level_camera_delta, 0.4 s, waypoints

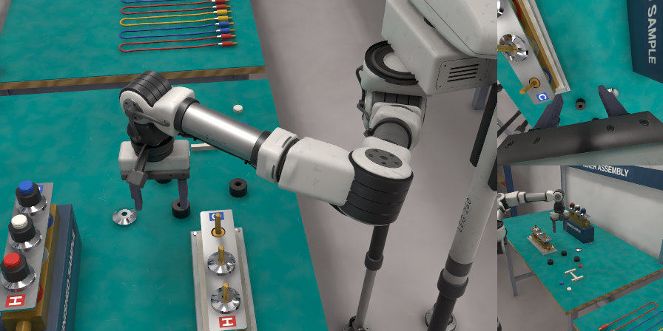R -152 824 813, 1 100 0, -100 1 -4, 66. Base. Camera 959, 0 67 74, 100 0 0

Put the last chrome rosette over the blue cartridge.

R414586581500500501500 B500500500
